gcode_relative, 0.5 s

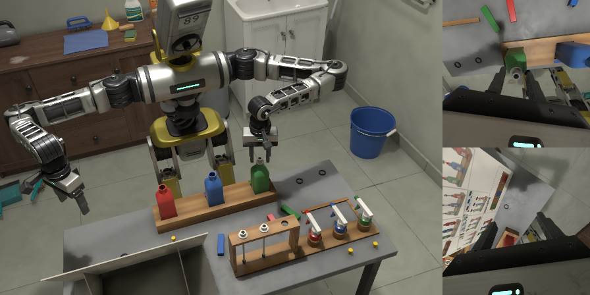R 369 -410 279, 0 0 -100, -76 -65 -1, 84. L 297 180 190, 0 0 -100, -34 -94 0, 42. Base. Camera 1184 -170 1101, -72 18 -67, 29 95 -6

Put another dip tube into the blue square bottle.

T2 G91 G1 X18.7 Y-6.6 Z17.7 A0.0 B0.0 C2.0 S41.8
